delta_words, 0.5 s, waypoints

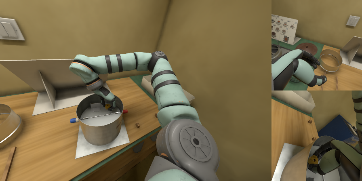R -81 344 307, -7 100 2, 96 8 -27, 18, tips 12 24 104, 18 55 105, 3 52 105. L -425 181 -56, 37 66 65, 92 -20 -33, 31, tips 13 -17 104, 18 -61 105, 4 -61 105. Base. Head -53 30. Camera 464, 10 59 80, 99 -17 0

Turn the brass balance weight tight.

R right 2 down 1 cw 63 close 16t503519494i500487496m501493498 L right 1 away 1 close 1t500501500i500500500 B500500500 E500500
